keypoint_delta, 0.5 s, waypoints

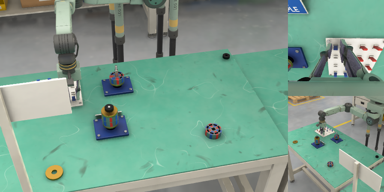R -282 1045 1175, 0 100 0, -98 0 -21, 23. Base. Camera 1088, 0 67 75, 100 0 0

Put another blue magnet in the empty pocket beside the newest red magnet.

R500500500485501497516501503 B500500500
